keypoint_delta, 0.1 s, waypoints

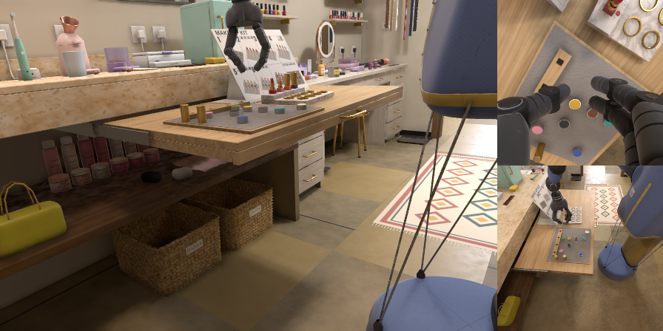R 1 32 1106, 6 100 0, 99 -6 -16, 26, tips 0 -25 176, 15 24 178, -15 24 178. Base. Camera 987, -2 31 95, 100 7 0

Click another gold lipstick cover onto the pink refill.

R469502454500501502508499495t500499500i500500500m500501500 B500500500
